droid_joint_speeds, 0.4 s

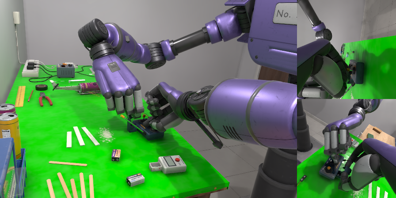R joints 57 33 -46 89 94 -101 -47, 648 -236 75, -26 -11 -96, -19 98 -6, 9, tips 30 57 195, 31 104 198, 11 79 109, -17 76 98, -39 73 89. L joints 83 22 -108 109 22 -9 3, 589 -204 50, 50 -54 -67, 53 81 -25, 0, tips 37 -77 141, 30 -84 218, 11 -76 130, -17 -70 116, -39 -67 104. Torso joints 413. Camera 935 550 443, -39 -86 -33, -92 38 10

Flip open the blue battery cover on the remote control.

[0.02, -0.03, 0.00, -0.06, -0.01, -0.01, -0.03, 1.00, 0.002, 0.005, -0.001, 0.001, -0.006, 0.000, 0.000, 0.000, 0.000, 0.000, 0.000, 0.000, 0.000, 0.000, 0.000, 0.00, 0.00, 0.00, 0.00, 0.00, 0.00, 0.00, 1.00, 0.000, 0.000, 0.000, 0.000, 0.000, 0.000, 0.000, 0.000, 0.000, 0.000, 0.000, 0.000, 0.000, 0.000, 0.000, 0.000]
